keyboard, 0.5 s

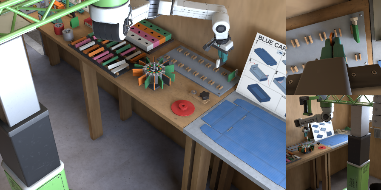R 379 1061 1494, 21 96 17, 64 0 -77, 7. Base. Camera 1161, -1 65 76, 100 1 0

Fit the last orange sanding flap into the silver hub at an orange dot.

> a127 r18 s24 i2 e21 l1 x7
